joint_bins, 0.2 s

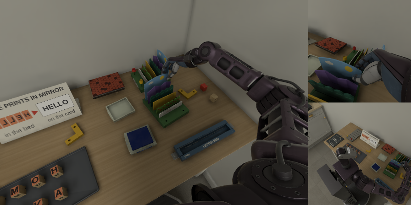R joints 48 59 -46 84 95 -52 9, 554 -249 111, -7 52 -85, 99 17 2, 12, tips 13 27 105, 20 52 105, 5 51 105, -9 34 55, -18 32 49. Torso joints 720. Base. Camera 121 -30 553, 57 -22 -79, -36 -93 0

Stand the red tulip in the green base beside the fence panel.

138 134 123 133 130 124 134 39 128 128 128 128 128 128 128 128 128 128 128 128 128 128 129 128 128 128 128
